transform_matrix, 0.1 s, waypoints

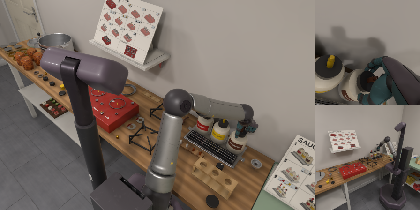R 628 -101 131, -2 1 -100, 98 -19 -2, 57, tips 14 10 124, 24 82 125, 6 83 125, -10 41 60, -22 40 54. Base. Camera -252 -216 942, 61 46 -65, 64 -77 5
matrix: 0.194 0.981 -0.022 0.628 0.981 -0.194 0.007 -0.101 0.002 -0.023 -1.000 0.131; gripper: 0.057; thumb: 0.014 0.010 0.124; index: 0.024 0.082 0.125; middle: 0.006 0.083 0.125; ring: -0.010 0.041 0.060; little: -0.022 0.040 0.054
base: 0.000 0.000 0.000

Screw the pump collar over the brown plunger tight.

matrix: -0.404 0.915 0.001 0.629 0.915 0.404 -0.001 -0.101 -0.001 0.000 -1.000 0.136; ring: -0.010 0.041 0.063; little: -0.021 0.039 0.058
base: 0.000 -0.001 0.000
